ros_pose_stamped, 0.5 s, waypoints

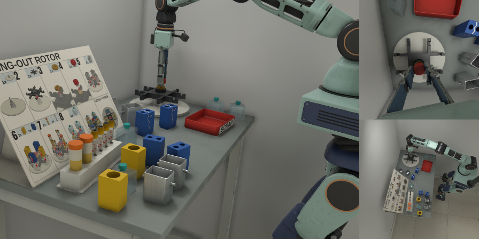R 699 0 125, 0 0 -100, -47 88 0, 34. Base. Camera -206 1130 468, 55 -77 -33, -79 -60 9
pose: {position: {x: 0.6994, y: -0.0004, z: 0.1254}, orientation: {x: 0.241, y: -0.970, z: -0.001, w: 0.002}}
gripper: {position: 0.0341}
base: {forward: 0.0000, left: 0.0000, turn_left: 0.000}

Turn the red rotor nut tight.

pose: {position: {x: 0.6993, y: -0.0003, z: 0.1254}, orientation: {x: 0.227, y: -0.974, z: -0.001, w: 0.002}}
gripper: {position: 0.0443}
